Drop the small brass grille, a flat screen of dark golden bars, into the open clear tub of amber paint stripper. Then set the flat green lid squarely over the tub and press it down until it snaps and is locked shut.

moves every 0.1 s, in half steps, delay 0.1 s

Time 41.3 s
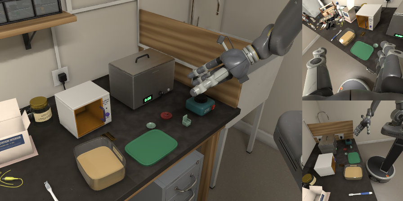C534 R540619449418556494517534592152t500408676i530590678m500590678r470590678e620495409

hold
Ri500503499r500503499
Ri500513494r500513494
Ri500520490r500520490
Ri500528483r500528483
Ri500521485r500521485
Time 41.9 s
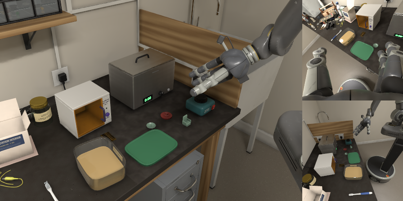C534 R540619449418556494517534592152t500408676i530606671m500590678r470606671e620495409

Ri500511491r500511491
Ri500505496r500505496
hold
Rt500501500i500507494m500499500r500507494
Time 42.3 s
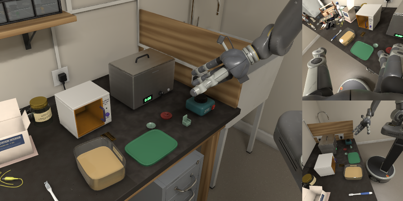C534 R540619449418556494517534592152t500407676i530619662m500590678r470619662e620495409

R489508502498502495500t500509500m500491500
R469520504491506489500t500512500m500488500
R446534504488512481500t500511499m500489499
R427544509486516474500t500509499m500490499
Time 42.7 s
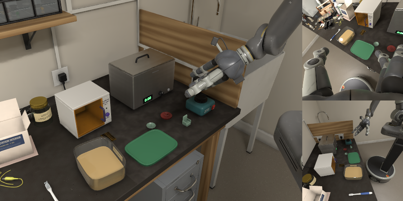C534 R535622449421561494522538590139t500417677i530624657m500580679r470624657e618495410

R418550510485520471500t500507500m500489500
R418552510487524470500t500507500m500488500
R425546508491522471500t500507500m500488500
R432538506493520477500t500507500m500488500
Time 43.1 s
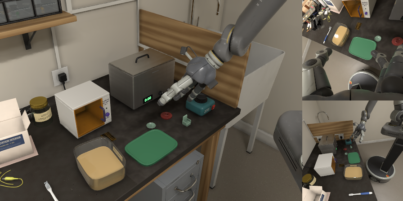C534 R518634452435576497544541580117t500426676i530625657m500566678r470625657e606500415

R439536506495520479500t500508500m500488500
R440536507496520480500t500508500m500488500
R442536508498520482500t500509499m500488497
R443536506500520483500t500509500m500488492
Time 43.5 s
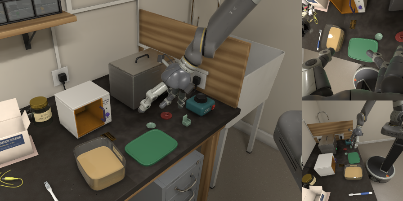C534 R505643453448586501561536571094t500434676i530625657m500551678r470625657e592506415

R443536506500520481500t500510500m500487486
R441536505500520481500t500510500m500493491
R441538505501522484500t500510500m500496493
R446536504503522484500t500509497m500497494
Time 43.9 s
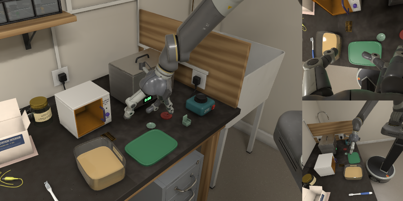C534 R492652455461592507575527560069t500445676i530625657m500537665r470625657e572515406

R452530505503518486500t500512490m500498495
R465522503503512491500t500512486
R480514504502508494500t500511487
R491506501t500509497i500498502m500492497r500498501
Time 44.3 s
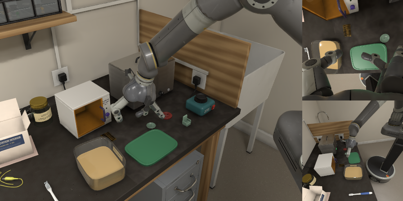C534 R483658456472595512584518551052t500460666i530625657m500534660r470625657e558528394

Rt500498502i500500499m500499500r500500499
Rt500499498m500501501r500501499
Rt500501498i500500499m500498500r500501500
R497502503503502499500t500500496i500503497m500502501r500501500
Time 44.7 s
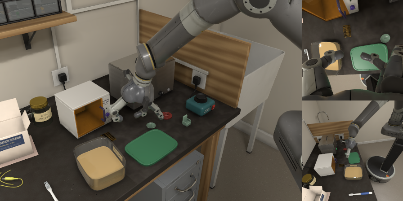C534 R482658456472595513585518550046t500463662i530621660m500533660r470625657e556530393

R480514510506504496500i500503497m500502500
R459528515511504493500t500499498i500503497
R441542524517506489500
R428550530522508486500t500500499i500503497e444606479
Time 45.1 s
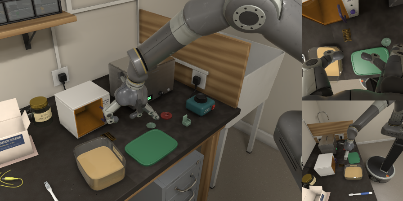C534 R476663459476595519587512549048t500463659i530618663m500534660r470625657e551536390

R424558529524508485500i500503497e451614502
R433560530521506488500e463610517
R460560518513504494500e478580520
R485556507506502500500
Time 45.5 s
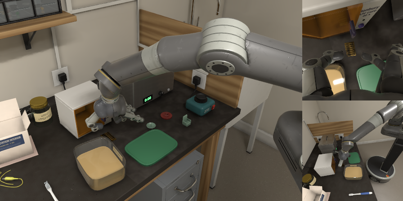C534 R461675465488593534589495544048t500463658i530616665m500534660r470625657e540561390

R497542503i500506495
R500528500
hold
Ri500505496
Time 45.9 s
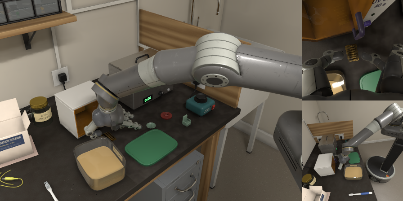C534 R460684466488593536590494544048t500463658i530618663m500534660r470625657e538570392

Ri500505496
Ri500505496
R500502500i500504496
R502510501
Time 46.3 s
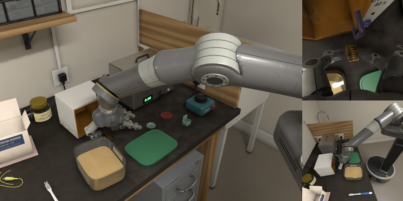C534 R460684466488593536590495544048t500463658i530622659m500534660r470625657e538570392

R503516499
R503520499
R500518500
R500514500
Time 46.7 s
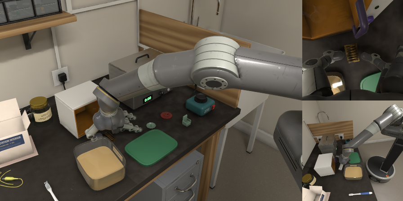C534 R460687466488593536590495544048t500463658i530624657m500534660r470625657e538572392

R502508501
R502504501
hold
hold
Rt500504500m500495500
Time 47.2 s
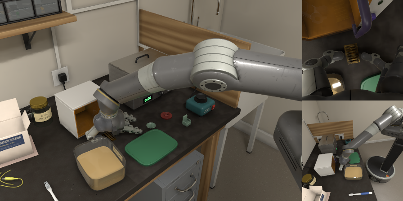C534 R460689466488593536590495544048t500463658i530624657m500534660r470625657e538573392

hold
R500502500m500495500
Rt500506500m500495500
Rt500506500m500495500
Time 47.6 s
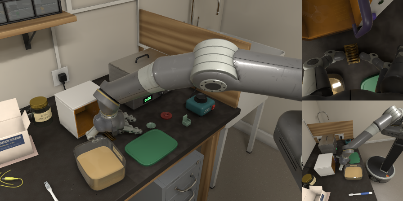C534 R460689466488593536590495544039t500467658i530624657m500529660r470625657e538574392

Rm500495500
Rt500499500m500499500
Rt500500499i500498502m500496498r500499501
Rt500502498i500493506m500493497r500495504
Ri500493506m500493497r500492507
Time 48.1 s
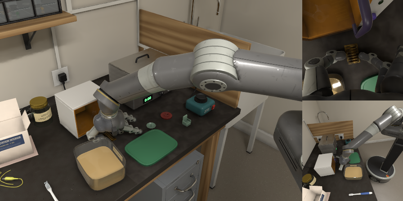C534 R460689466488593536590495544034t500470658i530624657m500527660r470625657e538574392

Rt500504499i500492506m500492497r500493506
Rt500505499i500492506r500492506
R500500500500500500500i500492506r500491507
Ri500492505
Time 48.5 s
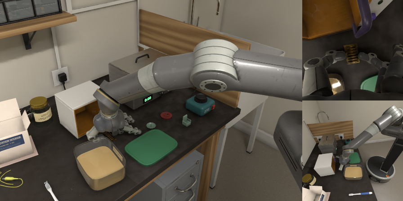C534 R460689466488593536590494544034t500469658i530615665m500526660r470621661e538574392

R498502499i500492505r500492506
Ri500492505
Ri500492505r500492506
Ri500492504
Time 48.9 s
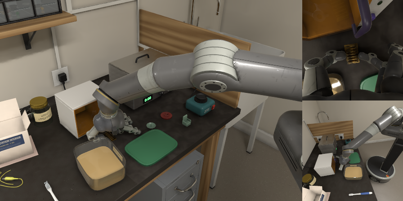C534 R461689466489593536590493544033t500470658i530605671m500526660r470618663e537574392

hold
R498500499
R498494499i500497501r500492506
R498490499
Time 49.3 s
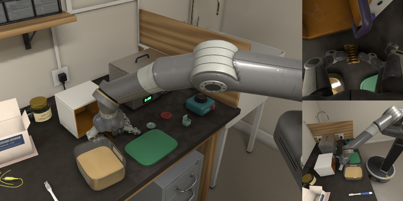C534 R461689466489593536590493544033t500470658i530597675m500526660r470617664e537574392

R498486499t500504499m500494498r500492505
R500480500t500503499m500496499r500493504
R500476500t500503499m500497500r500494504
R500484500t500503499m500497500r500493504
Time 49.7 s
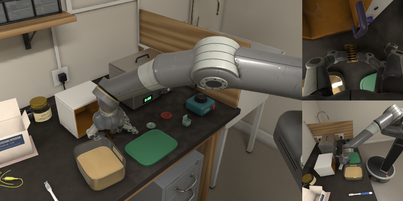C534 R460686466488593536590494544021t500474657i530595676m500518657r470607670e538571392

Rt500504501i500530481m500499503r500518486
Rt500504502m500498503
Rt500504501m500498502
Rt500505501m500496501
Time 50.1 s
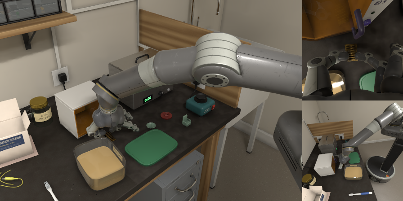C534 R460684466488593536590494544014t500479658i530621660m500516660r470620660e538570392

Rt500505500m500495500
Rt500504500m500495500
Rt500504500m500495500
Rt500498500m500506500
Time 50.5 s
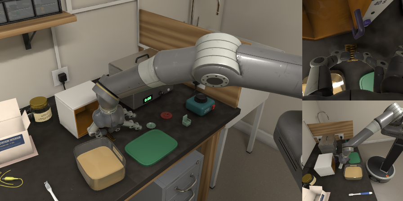C534 R460684466488593536590494544005t500483658i530625657m500511660r470624657e538570392

R501498498498498499500t500489500m500516500
R501498498496496499500t500480500m500524500
R503500499492494497500t500482500m500519500
R503502499491492497500
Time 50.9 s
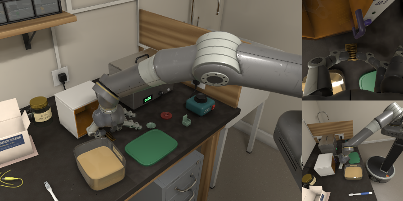C534 R460684465488593534589495546032t500472658i530625657m500527660r470624657e539569394

R502500501490490499500
R501500498490490499500
R501498498492492497500
R501500498494494498500
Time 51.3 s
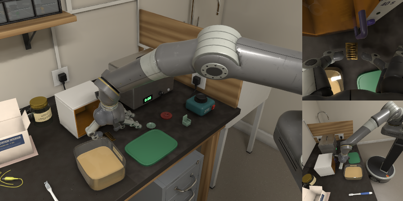C534 R461684465488596526585496552048t500463658i530625657m500534660r470624657e539568399

R501500498496496501500
R503500499496498501500
hold
hold
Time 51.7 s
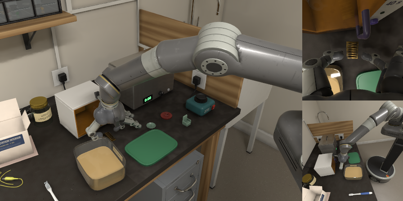C534 R461684464488596523584498555048t500463658i530625657m500534660r470624657e540567401

hold
R500508500
R500516500
R502522501
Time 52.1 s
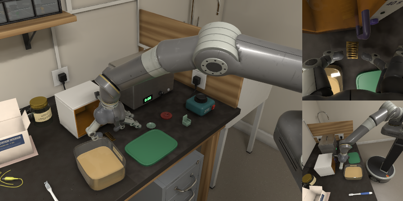C534 R461685464487597523584498555048t500463658i530625657m500535660r470624657e540568401

R502520501
R500514500
R500510500
hold
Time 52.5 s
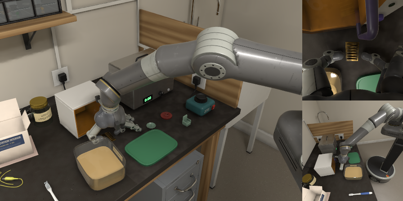C534 R461689465488597523584498555048t500463658i530625657m500535660r470624657e539571402

hold
R500502500t500504500m500496500
Rm500495500
Rt500504500m500495500
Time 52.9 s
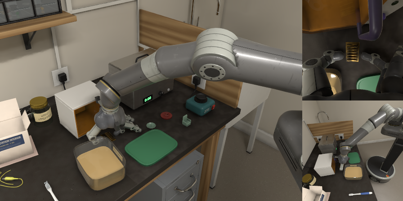C534 R461690464487597523584498555045t500465658i530625657m500533660r470624657e539571402

R502502501t500506500m500495500
Rm500495500
Rt500505500m500495500
Rm500495500
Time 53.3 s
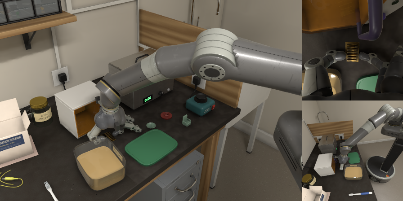C534 R461690464488597523584498555032t500471658i530625657m500526661r470624657e539571402

Rt500498500m500499500
R500502500t500500499i500499501m500496498r500498502
Rt500502499i500495504m500494497r500495505
R500498500t500503499i500490508m500493497r500493506
R500494500t500504499m500492497r500493506
R498488499t500505498i500492506r500493506
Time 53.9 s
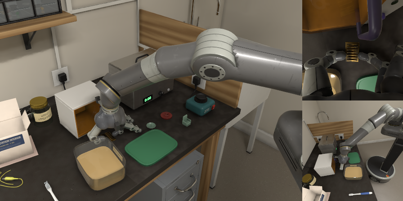C534 R461690465488597523584497555032t500470658i530619661m500525660r470623658e539571402

R498484499i500492505r500492506
R500478500i500492505r500492506
R500474500500500500500t500504499i500492505m500495498r500492506
R500470500i500492505r500492505
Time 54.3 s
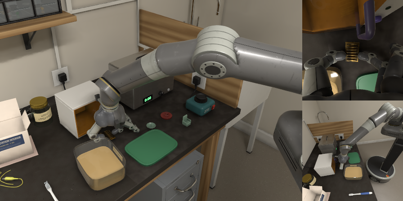C534 R461686464488597523584498555032t500470658i530609669m500525660r470614666e540569401

R502472501i500493504r500495503
R502482501t500504498m500494498
Rt500505498i500496502m500493498r500495503
Ri500495502m500492497r500494504
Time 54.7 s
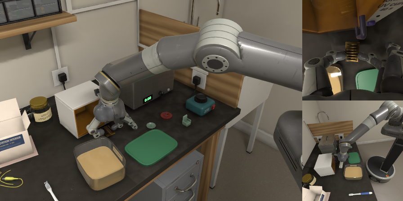C534 R461681464488597523584498555032t500470658i530601673m500525660r470607670e540565401

R500500500i500495502r500494503
R500496500
R500476500i500498501
R501452496r500496501
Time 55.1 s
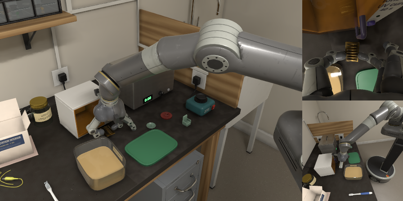C534 R461681464488597523584498555032t500470658i530596675m500525661r470600674e540565401

R504432482501496509500
R504424465504492518500r500496502
R504432446506490525500
R506448432506488532500
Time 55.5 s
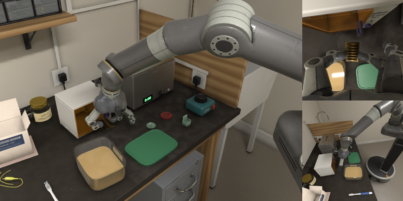C534 R461668461480595524582503557032t500470658i530595676m500525661r470596675e544551396

R508456429507486534500
R508456429507486536500
R507458431505486535500
R508460435503486533500
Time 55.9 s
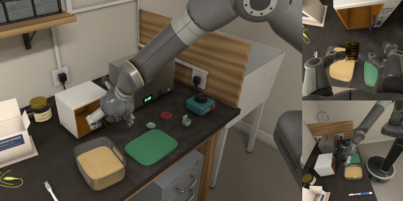C534 R461657445454585525572520566032t500470658i530595676m500525661r470595676e556530394

R506464439503486533500e552462575
R503480437503486535500e535488576
R501502437501486534500e513514572
R500528458498490523500e492532554
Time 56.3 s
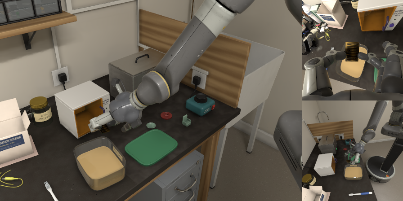C534 R463649431432570522558534574032t500470658i530595676m500525661r470595676e567521408

R499546485e477540535
R498546499e478536522
R501532503e484526516
R502516501e493514508
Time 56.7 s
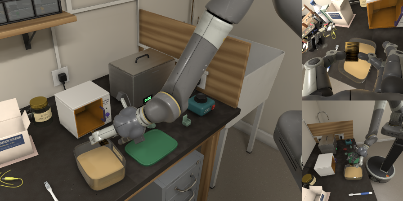C534 R462657425424563519551540576032t500470658i530595676m500525661r470595676e563528415

Re497506503
hold
hold
R502516501
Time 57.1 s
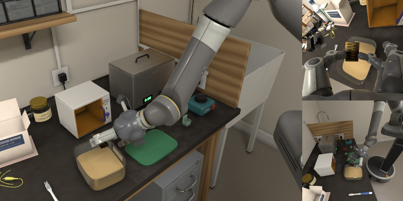C534 R462659425424562518551540576032t500470658i530595676m500525661r470595676e562529416

R502530501
R500530500
R500520500t500504498m500494497
R502510501t500501499m500498499
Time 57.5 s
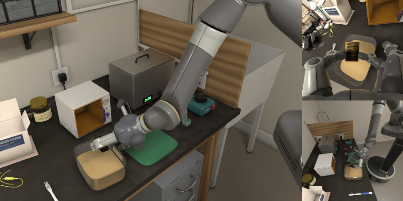C534 R462664425424563518551540576032t500470658i530595676m500525661r470595676e560533418

Rt500499500m500501500
Rt500497500m500502500
Rt500496500m500504500
Rt500497500i500513493m500505500r500513493
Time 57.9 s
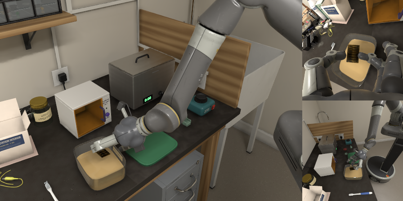C534 R462666425424562518551540576033t500469658i530595676m500526661r470595676e560534419

Ri500520489r500519489
Ri500520488r500519488
Ri500517488r500516489
Ri500511491r500512491
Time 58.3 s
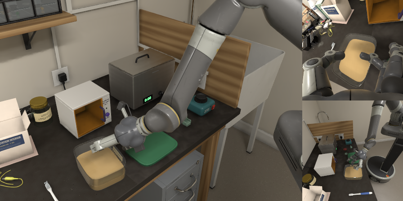C534 R462666425424563518551540576040t500467658i530613667m500530661r470611667e560534419

Rt500501500i500507494m500500499r500508494
Rr500504496
Ri500502498r500502498
hold
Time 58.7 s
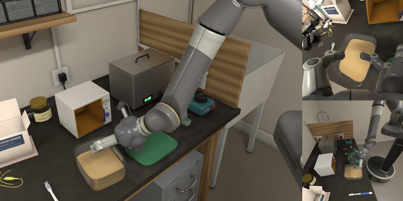C534 R462666425424563518551540576040t500467658i530623658m500530660r470624657e560534419

hold
R502474501e510480489
R509456505499500496500e524458481
R538476524498502476500
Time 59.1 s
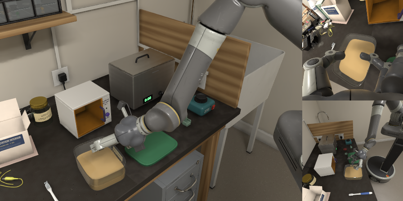C534 R462664426424562518551540576040t500467658i530624657m500530660r470621660e561533418

R567510544496504456500
R575526553492504449500
R577530554490502448500
R578532555489502447500
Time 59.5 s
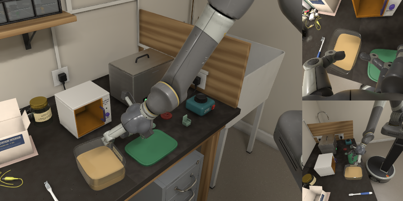C534 R475664434444581517562527574040t500467658i530624657m500530660r470621660e565524412

R580532557487502447500
R580534557484502448500e475530504
R576536556483502450500e474542525
R562536547484502461500e473548529
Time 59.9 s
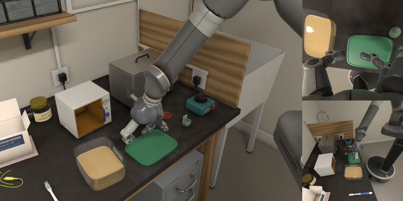C534 R493671445478597509570509571040t500467658i530624657m500530660r470621660e562527409

R544536532488502473500t500496500m500504500e476544526
R523532514494500485500t500493507m500513513
R509526505t500484517m500518518
R502516501t500477516m500524514
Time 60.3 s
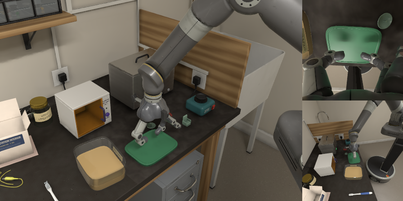C534 R503679452499600500571501570047t500465659i530624657m500535663r470621660e557535415

R500504500t500473510m500525506
Rt500472504m500526502
Rt500473501m500527500
Rt500474499m500521500
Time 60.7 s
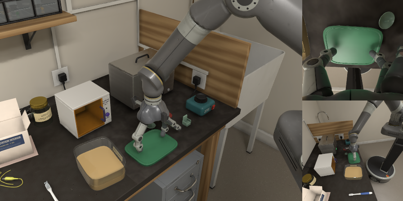C534 R504681452500600500571500570109t500434677i530624657m500567678r470621660e556537415

Rm500515499
Rt500489499
Rt500496500m500503500
Rt500497499m500502500r500503497
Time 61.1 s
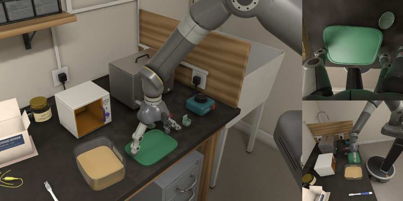C534 R504681452499600500571500570152t500410676i530624657m500590678r470621660e556537415

Rt500491495i500499501m500509496r500502498
Rt500480487i500496502m500518489r500504496
Rt500474482i500495503m500522486r500501498
Rt500478483i500496502m500520486r500503496
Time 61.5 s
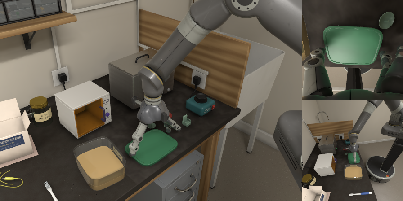C534 R504681452499600500571500570152t500401672i530623658m500599674r470620661e556537415

Rt500487489
Rr500503496
Rr500503496
hold
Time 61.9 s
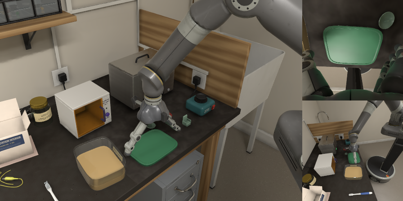C534 R504681452499600500571500570152t500381656i530619660m500618661r470617663e556537415

Rr500505495
Rr500505495
Rr500505495
Rr500505495
